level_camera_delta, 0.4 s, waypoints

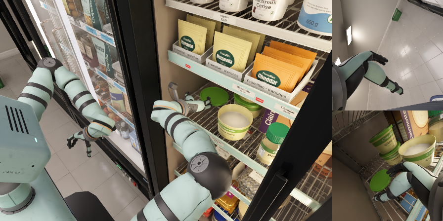R 94 529 625, 17 29 94, 94 23 -24, 67, tips 13 0 104, 17 79 105, 3 79 105. L -395 709 525, -30 91 -30, 88 15 -45, 80, tips 13 7 104, 17 -86 105, 3 -85 105. Camera 1660, -4 69 72, 100 5 0

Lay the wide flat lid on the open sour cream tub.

R500501500500500501501t500500500i500501500m500501500 L500503500501502500501t500500500i500500500m500500500
